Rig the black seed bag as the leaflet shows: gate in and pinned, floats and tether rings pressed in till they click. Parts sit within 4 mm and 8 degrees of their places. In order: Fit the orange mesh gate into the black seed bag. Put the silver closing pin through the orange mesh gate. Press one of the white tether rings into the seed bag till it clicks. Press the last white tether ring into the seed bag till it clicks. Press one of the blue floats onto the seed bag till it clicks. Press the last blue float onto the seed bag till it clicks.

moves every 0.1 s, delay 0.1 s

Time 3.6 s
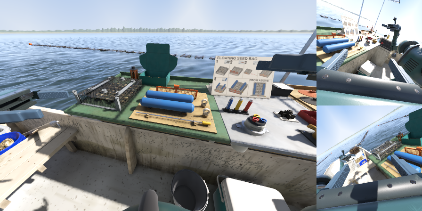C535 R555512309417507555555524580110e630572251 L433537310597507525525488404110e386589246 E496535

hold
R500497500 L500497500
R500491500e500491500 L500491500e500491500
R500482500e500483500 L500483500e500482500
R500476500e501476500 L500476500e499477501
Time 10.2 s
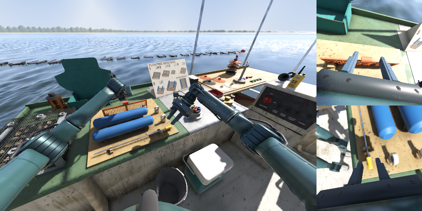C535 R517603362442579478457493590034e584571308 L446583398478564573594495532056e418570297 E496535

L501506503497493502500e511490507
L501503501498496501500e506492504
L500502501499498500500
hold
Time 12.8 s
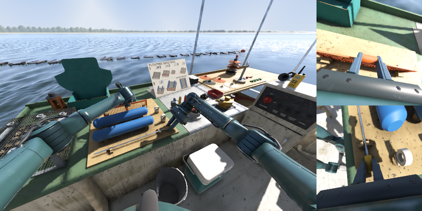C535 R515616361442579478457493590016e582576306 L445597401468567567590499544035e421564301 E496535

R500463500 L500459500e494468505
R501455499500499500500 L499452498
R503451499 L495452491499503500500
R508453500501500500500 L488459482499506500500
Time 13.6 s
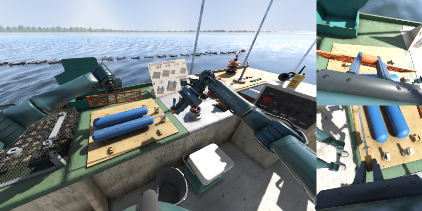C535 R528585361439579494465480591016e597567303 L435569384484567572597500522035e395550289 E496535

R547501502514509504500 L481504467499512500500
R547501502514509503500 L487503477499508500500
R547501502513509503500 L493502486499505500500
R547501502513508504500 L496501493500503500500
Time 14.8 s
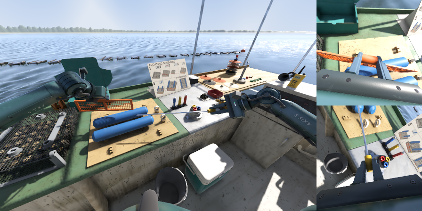C535 R571586364436564543493440580016e627566270 L428571372494568573600500508035e383551276 E496535

hold
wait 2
B497503504
B492509510
B486515517
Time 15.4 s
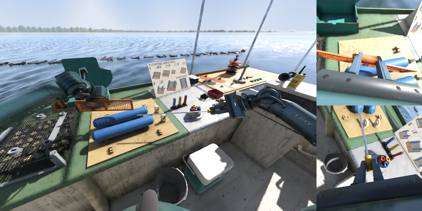C535 R571586364436564542493440580016e626566269 L428571372494568573600501508035e382551275 E496535

B480521523
B476525528
B473529532
R499499500501501501500 B470531536
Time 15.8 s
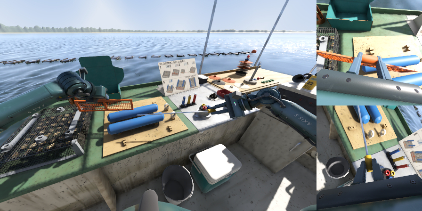C535 R571586364436564542493440580016e627566270 L428571372494568573600501508035e383551276 E496535

B468533538
R500499499 B468533538
B469532537
B471530534
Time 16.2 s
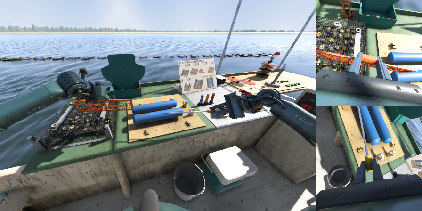C535 R571586364436564543494440579016e625566269 L428571372494568573600500508035e381551273 E496535

B474527531
B478523526
B483518521
B488513515
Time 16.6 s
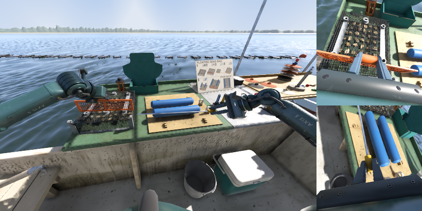C535 R571586364437564544494440579016e628566270 L428571372494568573600500507035e384551276 E496535

B494507508
hold
hold
hold
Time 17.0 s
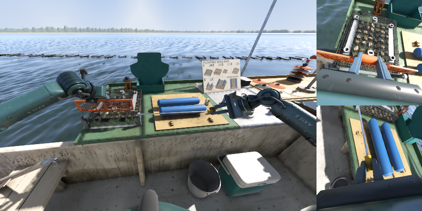C535 R571586364436564544494439579016e628566270 L428571372494568573600500507035e384551276 E496535

hold
hold
hold
hold
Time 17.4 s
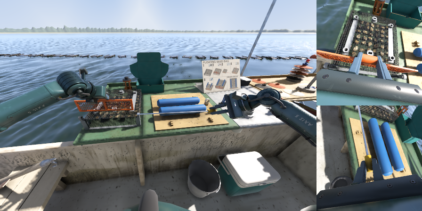C535 R571586364436564543494440579016e627566269 L428571372494568573600500508035e383551276 E496535

L506503494500499500500
L511506488500497499500
L511511489
L507514494
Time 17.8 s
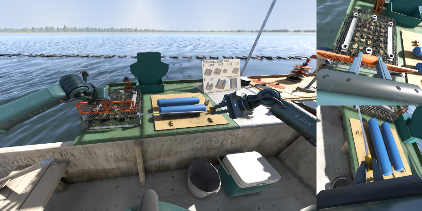C535 R571586364436564543494440579016e627566269 L431573369493568573599500510035e383552276 E496535

L503516497
L501516499
L500516500
L500517500
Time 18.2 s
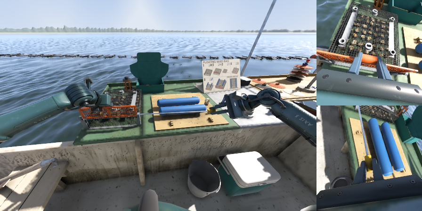C535 R571586364436564543494440579016e627566269 L432579368493568573599500510035e384554276 E496535

L500521499
L499525500
L500528500
L500527499
